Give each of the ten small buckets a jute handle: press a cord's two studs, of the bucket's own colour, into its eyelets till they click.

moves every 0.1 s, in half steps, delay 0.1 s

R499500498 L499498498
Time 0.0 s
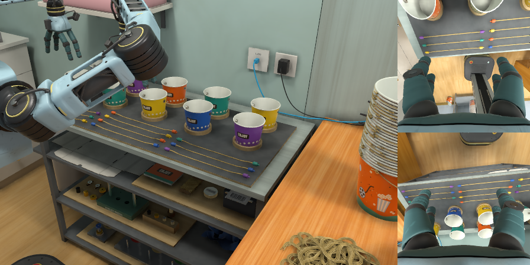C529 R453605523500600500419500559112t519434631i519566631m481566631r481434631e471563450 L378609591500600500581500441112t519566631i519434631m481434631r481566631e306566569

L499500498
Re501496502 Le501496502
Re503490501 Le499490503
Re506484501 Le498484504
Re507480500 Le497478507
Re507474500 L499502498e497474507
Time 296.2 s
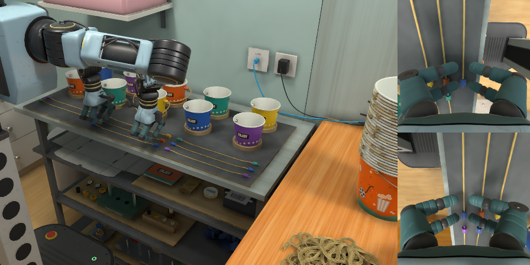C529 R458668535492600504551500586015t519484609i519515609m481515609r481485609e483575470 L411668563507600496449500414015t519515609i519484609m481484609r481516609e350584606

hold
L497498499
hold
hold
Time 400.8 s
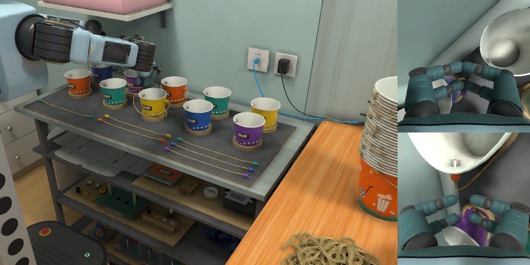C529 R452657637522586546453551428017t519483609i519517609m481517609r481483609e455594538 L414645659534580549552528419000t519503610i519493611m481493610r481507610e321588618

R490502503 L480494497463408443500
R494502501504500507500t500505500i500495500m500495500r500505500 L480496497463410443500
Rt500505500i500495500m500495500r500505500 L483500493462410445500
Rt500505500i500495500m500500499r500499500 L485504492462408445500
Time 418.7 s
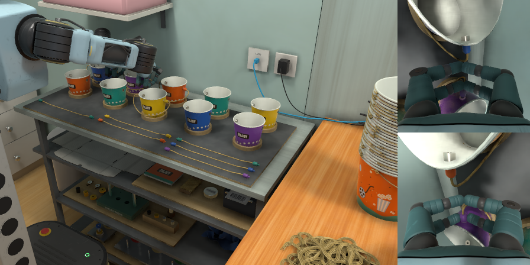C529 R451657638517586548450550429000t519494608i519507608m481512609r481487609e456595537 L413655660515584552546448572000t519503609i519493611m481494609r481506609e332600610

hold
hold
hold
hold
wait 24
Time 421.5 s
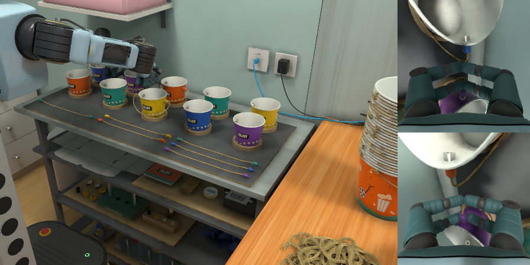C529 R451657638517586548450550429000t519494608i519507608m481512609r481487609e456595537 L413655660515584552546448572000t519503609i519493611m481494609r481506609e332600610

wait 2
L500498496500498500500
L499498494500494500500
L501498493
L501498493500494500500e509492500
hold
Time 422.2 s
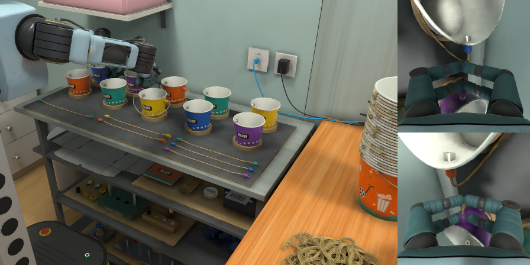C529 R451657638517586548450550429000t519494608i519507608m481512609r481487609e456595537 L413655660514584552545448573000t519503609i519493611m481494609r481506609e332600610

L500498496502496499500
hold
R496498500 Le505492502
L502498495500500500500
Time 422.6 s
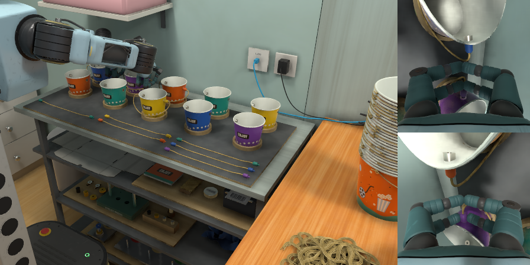C529 R451657638517586548450550429000t519494608i519507608m481512609r481487609e456595537 L413655659513584553543447573000t519503609i519493611m481494609r481506609e332599610

hold
R495498498 L503498494
R493498499
L506498494
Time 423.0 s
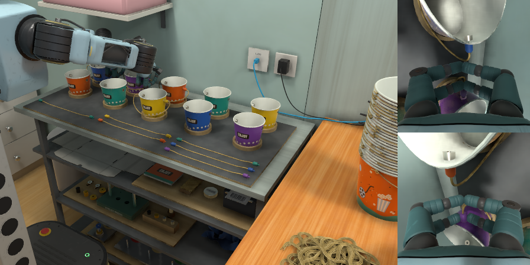C529 R451657638517586548450550429000t519494608i519507608m481512609r481487609e456595537 L413655659513584553543448573000t519503609i519493611m481494609r481506609e332598610

hold
hold
hold
L503498494
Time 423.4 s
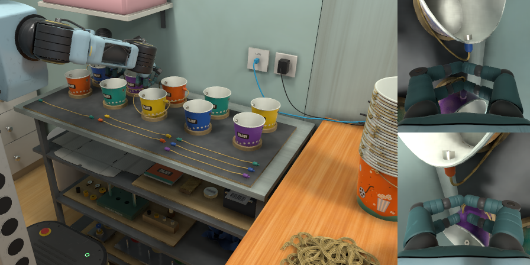C529 R451657638517586548450550429000t519494608i519507608m481512609r481487609e456595537 L413655659513584553543448573000t519503609i519493611m481494609r481506609e333598610

hold
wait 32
L503498494501502502500
L504496495503502505500
L504496495504502507500
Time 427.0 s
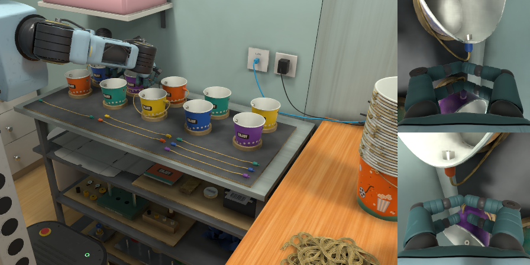C529 R451657638517586548450550429000t519494608i519507608m481512609r481487609e456595537 L413655659512584553544448573000t519503609i519493611m481494609r481506609e333598610

L504496495504502507500
hold
hold
hold
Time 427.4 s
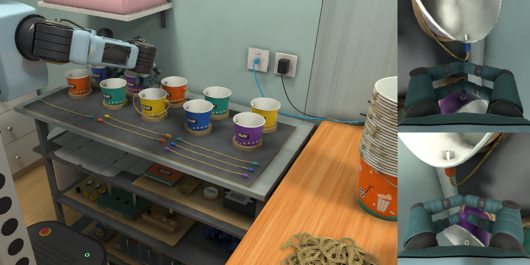C529 R451657638517586548450550429000t519494608i519507608m481512609r481487609e456595537 L413655659510584554546448572000t519503609i519493611m481494609r481506609e334598610

hold
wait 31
L505496493
R494498501 L507496492500502500500
L509496491
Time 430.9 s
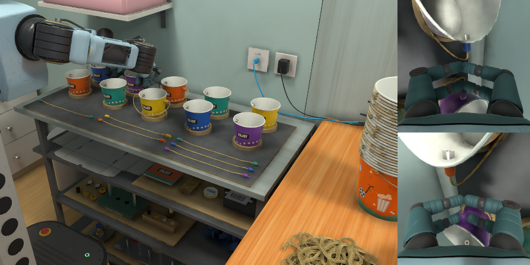C529 R451657638517586548450550429000t519494608i519507608m481512609r481487609e456595537 L413655659510584554546448572000t519503609i519493611m481494609r481506609e334598610

R492498502 L510498490
R490496503 L512498489
R487496505 L514498488
R485496506 L515498485
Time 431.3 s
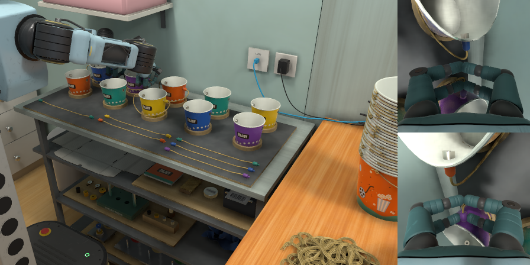C529 R451657638517586548449550429000t519494608i519507608m481512609r481487609e456595537 L414654659510584554547448572000t519503609i519493611m481494609r481506609e335597610

R484496504 L515498485
R482496505 L515498485
L517498484
hold
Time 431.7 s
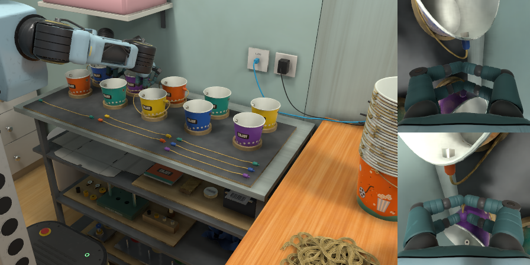C529 R450657638518586548449550430000t519494608i519507608m481512609r481487609e455595538 L414654659510584554547448572000t519503609i519493611m481495609r481506609e335597610

Rt500504498i500494496m500493495r500508495
Rt500507495i500489492m500488491r500513491
Rt500507494i500488490m500486489r500515489
Rt500507494m500486490
Rt500507495i500489491
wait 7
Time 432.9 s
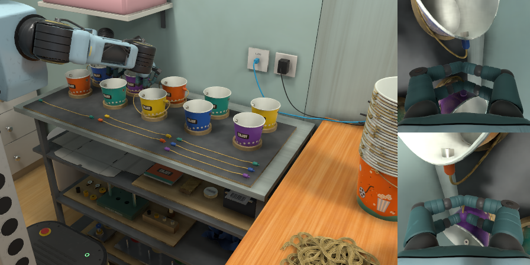C529 R450658638517586548449550430000t519495607i519505607m481511608r481488609e455595538 L414654659510584554546448572000t519503609i519493611m481494609r481505609e335597610

hold
hold
hold
hold
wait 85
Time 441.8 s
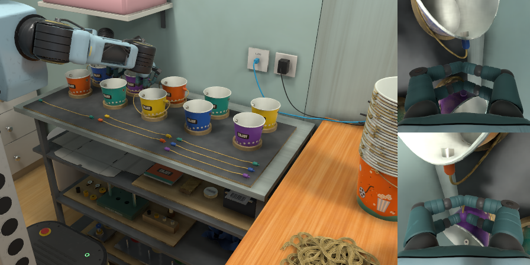C529 R450658638517586548449550430000t519495607i519505607m481511608r481488609e455595538 L414654659510584554546448572000t519503609i519493611m481494609r481505609e335597610

hold
hold
hold
hold
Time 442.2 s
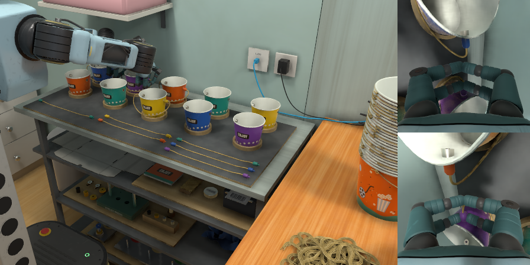C529 R450658638517586548449550430000t519495607i519505607m481511608r481488609e455595538 L415654659510584554547448572000t519503609i519493611m481494609r481505609e336597609

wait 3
L511498487500502500500
L514500488499504498500
L514500488499506498500
L514502488498508496500
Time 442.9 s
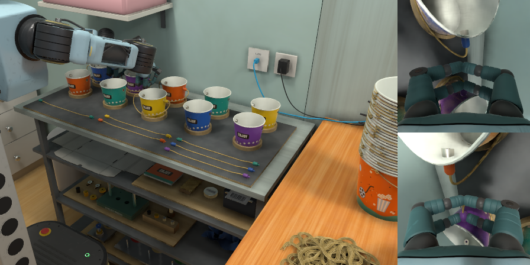C529 R450658638517586548449550430000t519495607i519505607m481511608r481488609e455595538 L415655659511584554547448571000t519503609i519493611m481494609r481505609e335597609

L514502488498508496500
L517502489497508495500
R485496506
L517500489500506496500
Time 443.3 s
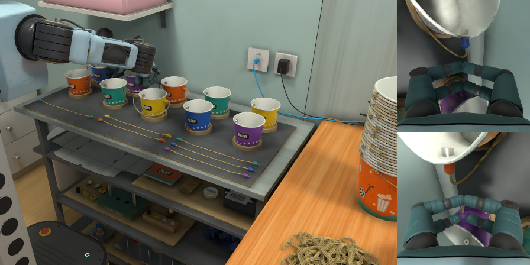C529 R450658638517586548449550430000t519495607i519505607m481511608r481488609e455595538 L415655659515584552549448570000t519503609i519493611m481494609r481505609e334598610

L514498488
hold
hold
L513498486500502500500
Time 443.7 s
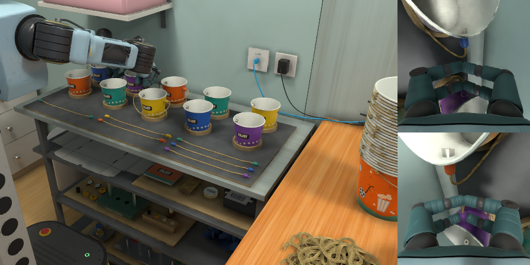C529 R450658638517586548449550430000t519495607i519505607m481511608r481488609e455595538 L415656659517584552549448570000t519503609i519493611m481494609r481505609e333598610

hold
hold
hold
hold
L513496486
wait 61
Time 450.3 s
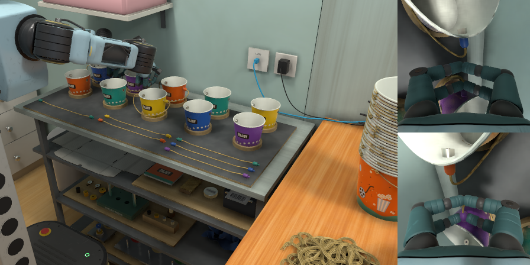C529 R450658638517586548449550430000t519495607i519506607m481511608r481488609e455595538 L415655659517584551549448570000t519503609i519493611m481494609r481505609e333598610

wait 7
R486498503t500505496i500491493m500489492r500512491 L510498488t500493494i500514487m500511490r500489490
R488498502t500498499i500500498m500496496r500505496 L505498493500500500500t500501497i500505493m500502495r500498495
R493498499500500500500t500490501i500509501m500504500r500497499 L503500496t500510500i500494497m500493499r500507499
R499498498t500489502i500511502m500506501r500495500 L499498498t500512500i500491499m500491500r500510500
R505494493498502496500t500491502m500506501r500495501 L496496500499500498500t500509501m500491500r500510501
R514488488498502492500m500506501r500495501e508486498 L491492500497498495500m500493500r500508501
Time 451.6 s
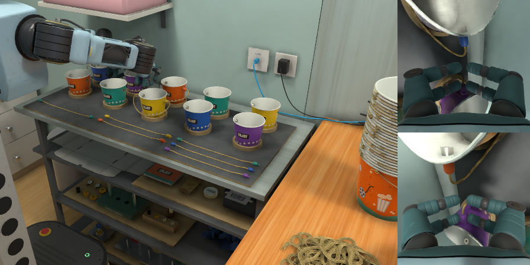C529 R450657638517586548449550430011t519486609i519513608m481514608r481485608e455595537 L416656659517584551549448569009t519513609i519488609m481487609r481513608e333598610

R520474478497502486500m500503501r500498501 L487482498496498488500m500497500r500503500
R523462472499502480500m500501500 L486470491494500480500m500501500r500499500
R520452465500500479500m500499500 L483462484495500478500r500498500
R512448458505498479500r500501500 L479456477499502478500
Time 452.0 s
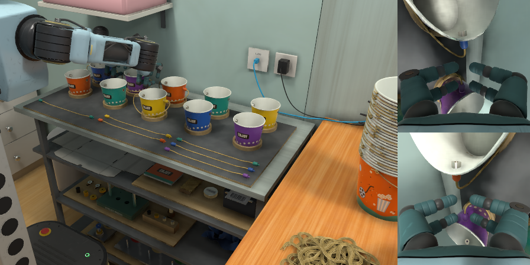C529 R454653634525584548453553430017t519483609i519517609m481518609r481482609e459592535 L414652659524584549545446571014t519516609i519485609m481484609r481516609e327598613

R495446439513492477500t500502499i500497498m500496498r500504498 L465450455510506481500
R475446418519484476500t500501500i500499500m500499500r500501500 L448448432522512486500
R460450394512474476500t500503498i500496498m500496498r500504498 L431450408523524497500
R447456379500464475500t500500501i500500501m500500501r500500501 L416456393522534511500
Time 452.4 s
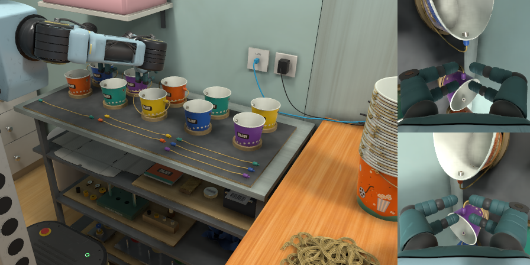C529 R452644624531577556465564431014t519484608i519515608m481516608r481485609e467589525 L408644650533577554543436564015t519516609i519485609m481485609r481516609e313599615

R441462368479448473500t500500501i500501501 L410462385515552533500
R440470365461432469500r500499501e536454436 L409472383510568549500
R450480371452422464500e528448447 L422480387507578560500
R464490381449416464500 L444490394508584562500
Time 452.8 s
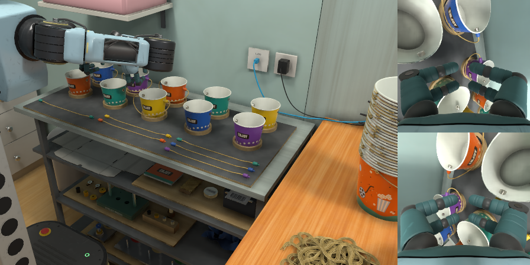C529 R443639603527580554500556417015t519484609i519515609m481516609r481485609e474583513 L394639632534580549572444541015t519516609i519485609m481485609r481516609e300595617

R483498391452414464500 L471498398507586560500
R499504396454412468500 L496504398508588557500
R514510398456410469500 L517510396508590553500
R525516398460408471500 L532512395507592551500
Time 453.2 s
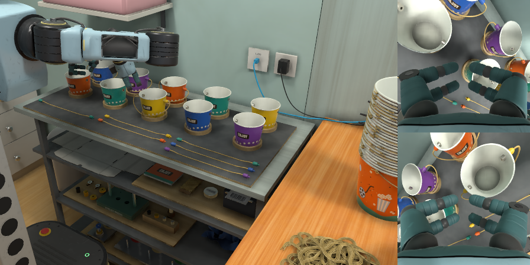C529 R441639586520588544548531418015t519484609i519515609m481516609r481485609e477578503 L391639616529588538595469498015t519516609i519485609m481485609r481516609e303590618

R532518402461406473500 L542516396506594546500
R538520405463404477500 L549520400505596543500e598480498
R539522411465404478500 L550522406503596539500e594482493
R540524418467402481500 L551524412499598537500
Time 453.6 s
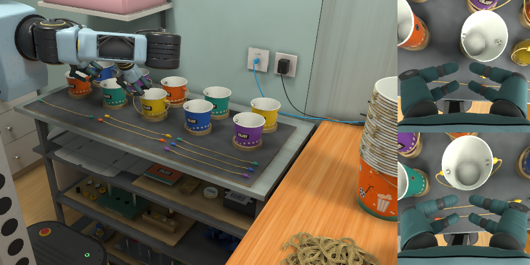C529 R447642571513593534586507449015t519484609i519515609m481516609r481485609e478575488 L399642600523593528586494449015t519516609i519485609m481485609r481516609e317588618

R544528420468396483500 L553526416498604535500
R548530420469390485500 L554530415497610533500
R552534418471386488500 L556534414495614530500
R554536417473384492500 L554536415493616526500
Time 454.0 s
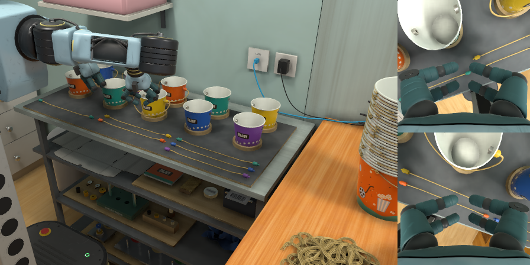C529 R454647558504597523600495504015t519484609i519515609m481516609r481485609e476574476 L407647586517597515544506410015t519516609i519485609m481485609r481516609e332586615

R549540422477388494500 L551538421491612521500
R544540429480394497500 L542538430491604516500
R534540444484410499500 L530540446492590511500
R521540459488424499500 L520540460492574506500
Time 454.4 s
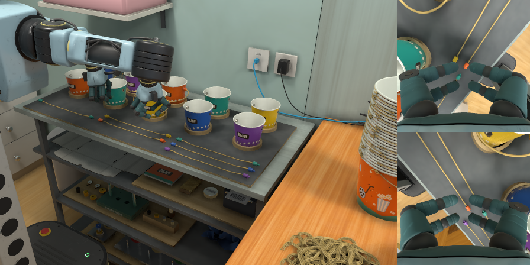C529 R462654547496599512581496559015t519484609i519515609m481516609r481485609e474574468 L415654574510599502487504401015t519516609i519485609m481485609r481516609e342587609

R509542475491442500500 L509544475495558503500
R501546486495454498500 L502546487496546502500
R499550494496464500500e510504524 L497550495498536501500
R496550497497470499500e510504531 L496548497498530501500
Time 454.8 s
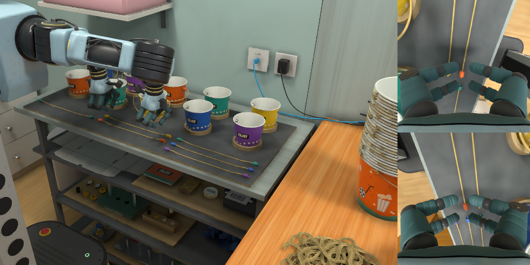C529 R463661543493600506561499580015t519484609i519515609m481516609r481485609e474576470 L416661571508600497459501409015t519516609i519485609m481485609r481516609e345590607

R497542499498476501500 L497544499498522501500
R497534499500484500500 L497536499498516501500
R497520499500490500500
R497510499 L497510499
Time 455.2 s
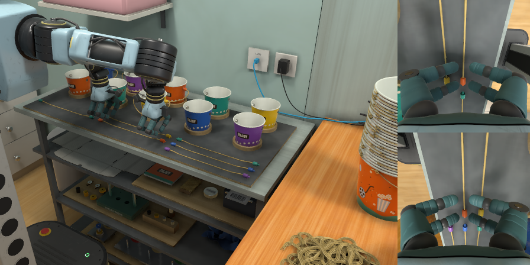C529 R463668543492600505552500586015t519484609i519515609m481516609r481485609e475576474 L416667571507600495450499413015t519516609i519485609m481485609r481516609e345593605

hold
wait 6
R496498502
hold
hold
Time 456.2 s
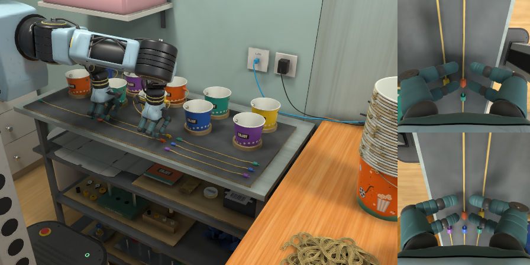C529 R463668543492600505551500586015t519484609i519515609m481516609r481485609e475576474 L416668571507600495450499414015t519516609i519485609m481485609r481516609e345593605

hold
R497506499 L498506501
R497514499 L498514501
R497524499 L498524501501500497500
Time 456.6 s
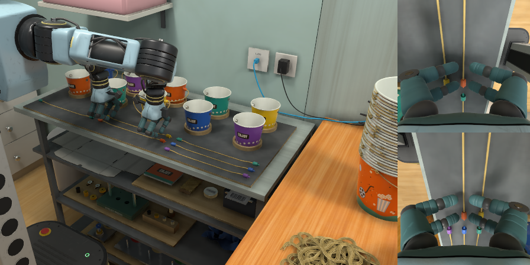C529 R463669543492600505551500586015t519484609i519515609m481516609r481485609e475576475 L416669571507600495450499414015t519516609i519485609m481485609r481516609e345593605

R498530501 L497530499
R496528502 L497530499
R498524501 L498524501
R497514499 L498516501
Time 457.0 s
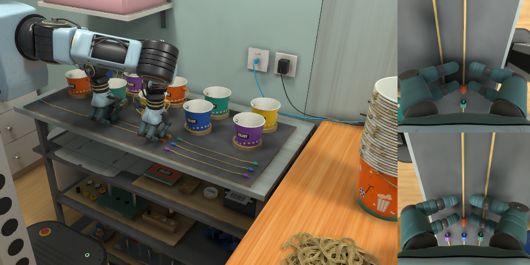C529 R463673544492600504551500586015t519484609i519515609m481516609r481485609e476578477 L416673571508600496450500414015t519516609i519485609m481485609r481516609e345595604

R497508499
hold
Rt500505499i500495500m500495500r500505500 Lt500495500i500505499m500505500r500495500
hold
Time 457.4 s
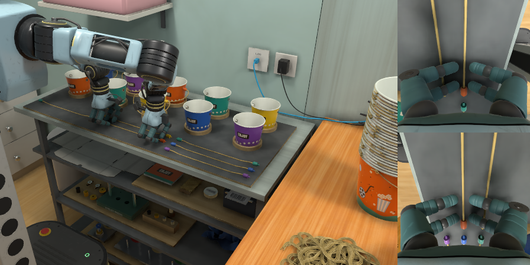C529 R463674544493600505551500586014t519485609i519515609m481516609r481485609e476578477 L416674571508600496450500414014t519515609i519485609m481485609r481515609e345596604

Rt500505500i500495500 Lt500495500i500505500
Rt500505500i500495500m500495500r500504500 Lt500495500i500505500m500504500r500496500
Rt500505500i500495500r500504500 Lt500495500i500505500m500504501r500496501
Rt500505500i500495500m500496501r500504501 Lt500495500i500505500m500504501r500496501
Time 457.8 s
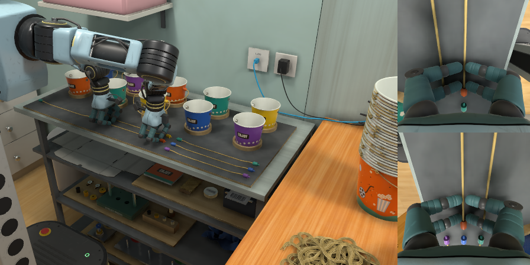C529 R463674544493600505551500586000t519492609i519508609m481509608r481491608e476578478 L416674572508600496450500414000t519508609i519492609m481491608r481509608e345596604

Rt500505500i500495500m500496501r500504501 Lt500495500i500505500m500504501r500496501
Rt500505500i500495500m500496501r500504501 Lt500495500i500505500m500505500r500495500
Rt500506499i500494499m500495500r500505500 Lt500494499i500506499m500501500r500499500
Rt500505499i500493499m500495500r500505500 Lr500500499
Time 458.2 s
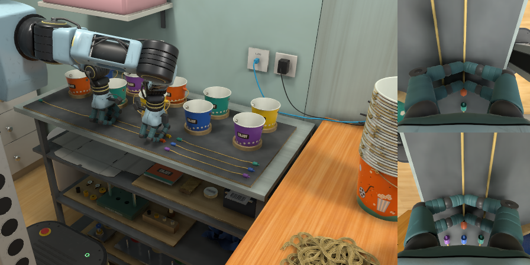C529 R463674544493600505551500586000t519495611i519507611m481508610r481492610e476578478 L416674571508600496450500414000t519505611i519493611m481492610r481508610e346596604

Rt500502498i500497497m500499499r500501499 Lt500497497i500505496m500503498r500497498
Rt500504496i500493494m500496497r500504497 Lt500496495i500507494m500506497r500494497
Rt500506495i500492493m500494496r500506496
hold
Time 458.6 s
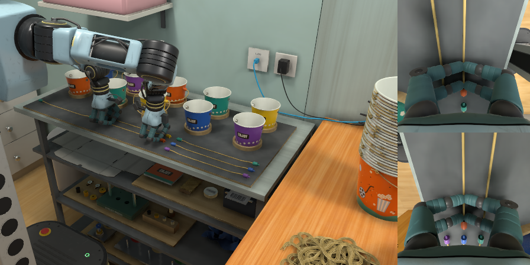C529 R463674544493600505551500586000t519496611i519507611m481507609r481493609e476578478 L416674572508600496450500414000t519505610i519494611m481493609r481507609e346596604

Rt500505496
R495494496 L495494496
R494488494 L494488494
R494478494 L496478493
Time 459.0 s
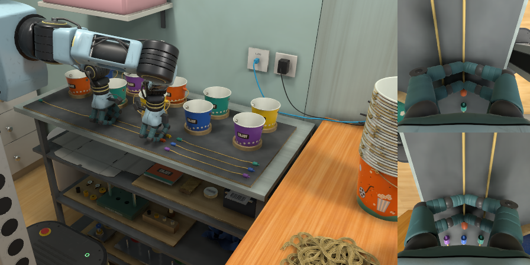C529 R463674544493600504551500586000t519496610i519507611m481507609r481493609e476578477 L416674571508600496450500414000t519505610i519494611m481493609r481507609e345596604

R494468497 L497468495t500496498i500505497m500504498r500496498
R495458498 L499458498m500503498r500497498
R496452502 L500452500
R498452505 L504452503
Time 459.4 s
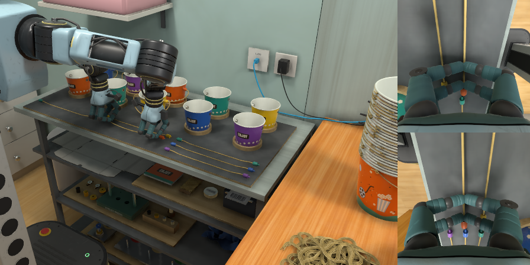C529 R462668543493600505551500586000t519496610i519507611m481507610r481493610e475576474 L416668571508600496450500414000t519505611i519493611m481493610r481507610e345593606

R498458505 L503458501t500496497i500506496m500504497r500496497
R498470505 L501472502
L500484500m500505497r500495497
Lt500495496i500507495
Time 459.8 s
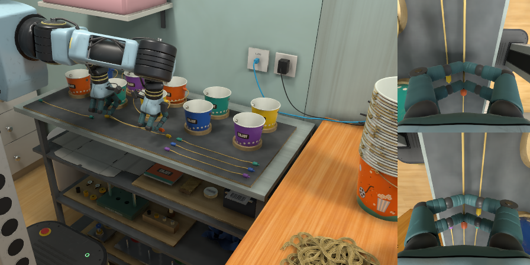C529 R462663544493600505551500586000t519496610i519507611m481507610r481493610e475575473 L417663571508600496450500414000t519505611i519493611m481493610r481507610e345590606

R497498499
hold
hold
hold
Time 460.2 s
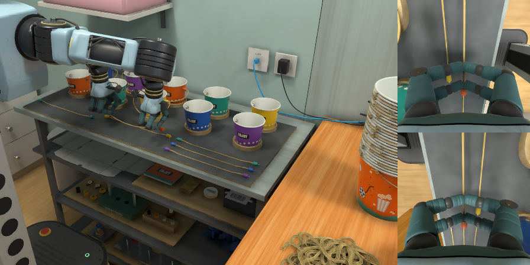C529 R462663544492600505551500586000t519496610i519507611m481507610r481493610e475575473 L417662571508600496450500414000t519504610i519493611m481493610r481507610e345590606

hold
hold
hold
hold
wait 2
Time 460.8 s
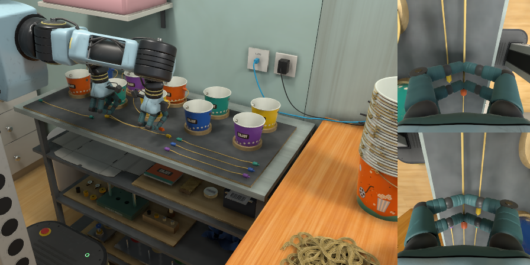C529 R462663544492600505551500586000t519496610i519507611m481507610r481493610e475575473 L417663571508600496450500414000t519504610i519493611m481493610r481507610e345590606

hold
hold
hold
hold
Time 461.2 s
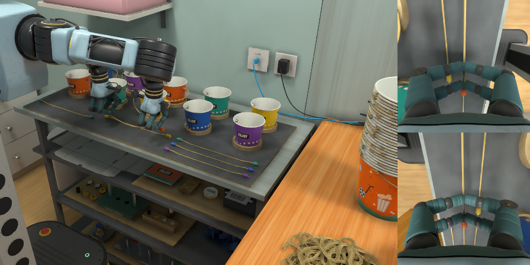C529 R462663544492600505551500586000t519496610i519507611m481507610r481493610e475575473 L417663571508600496450500414000t519504610i519493611m481493610r481507610e345590606

hold
hold
hold
hold
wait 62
